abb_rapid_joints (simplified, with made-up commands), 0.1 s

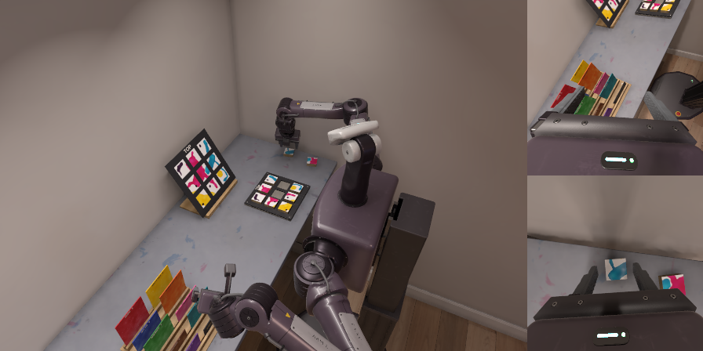R joints 106 71 -116 81 -79 -17 -3, 487 -572 55, 9 -40 -91, -98 -22 0, 64. L joints 86 137 -51 138 -65 52 -132, 285 351 287, 49 -47 -73, -86 -40 -32, 110. Torso joints 703. Base. Camera -65 734 1180, 34 -65 -68, -89 -45 -3
T_ROB_R: MoveAbsJ [106.3,71.1,-116.0,81.3,-79.2,-17.2,-2.9], v10, fine, tool0;
T_ROB_R: g_MoveTo 64.0;
T_ROB_L: MoveAbsJ [86.0,137.2,-50.6,138.2,-65.2,52.4,-132.1], v10, fine, tool0;
T_ROB_L: g_MoveTo 110.0;
Set_torso [703.0];
Set_base [0.0,0.0,0.0];

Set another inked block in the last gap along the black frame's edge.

T_ROB_R: MoveAbsJ [105.9,71.0,-116.1,81.3,-78.7,-17.3,-2.7], v30, fine, tool0;
Set_base [-0.1,-0.1,0.0];
